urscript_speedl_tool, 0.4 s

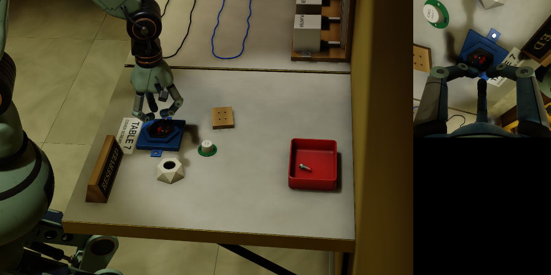R -173 973 1234, 0 100 0, -99 0 16, 16, tips 0 -16 133, 14 8 132, -14 8 132. Base. Camera 1037, -4 65 76, 100 6 0

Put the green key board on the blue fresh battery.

speedl(in_tool([0.032, -0.103, 0.005, 0.00, 0.00, 0.84]), a=5)
rq_move(187)
set_thumb([0.000, -0.028, 0.000])
set_index([0.025, 0.013, 0.000])
set_middle([-0.025, 0.015, 0.000])
set_base([0.000, 0.000, 0.000])
